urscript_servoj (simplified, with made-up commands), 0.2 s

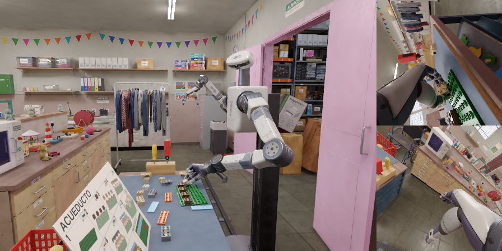R joints -44 73 89 122 92 -98 15, 339 -477 451, 0 0 -100, 100 0 0, 96, tips 15 -12 123, 21 106 124, 4 106 125, -13 107 122, -28 104 102. L joints -9 57 -43 121 -24 -18 -5, 411 188 46, 81 11 -57, -13 99 0, 29, tips 15 -23 124, 24 -68 125, 6 -67 126, -10 -40 66, -21 -39 60. Torso joints 800. Base. Camera 491 1399 522, -7 -99 -13, -100 7 0
right: servoj([-0.7686, 1.2732, 1.5595, 2.1319, 1.6055, -1.7115, 0.2662])
right: rq_move(0)
right: set_thumb([0.015, -0.012, 0.123])
right: set_index([0.021, 0.106, 0.124])
right: set_middle([0.004, 0.106, 0.125])
right: set_ring([-0.013, 0.107, 0.122])
right: set_little([-0.028, 0.104, 0.102])
left: servoj([-0.1560, 0.9869, -0.7493, 2.1088, -0.4157, -0.3205, -0.0945])
left: rq_move(177)
left: set_thumb([0.015, -0.023, 0.124])
left: set_index([0.024, -0.068, 0.125])
left: set_middle([0.006, -0.067, 0.126])
left: set_ring([-0.010, -0.040, 0.066])
left: set_little([-0.021, -0.039, 0.060])
set_torso([0.800])
set_base([0.000, 0.000, 0.0000])

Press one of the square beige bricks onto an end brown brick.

left: rq_move(190)
left: set_thumb([0.015, -0.029, 0.123])
left: set_index([0.024, -0.067, 0.125])
left: set_middle([0.006, -0.064, 0.125])
left: set_little([-0.020, -0.039, 0.060])
set_base([0.000, 0.000, -0.0003])
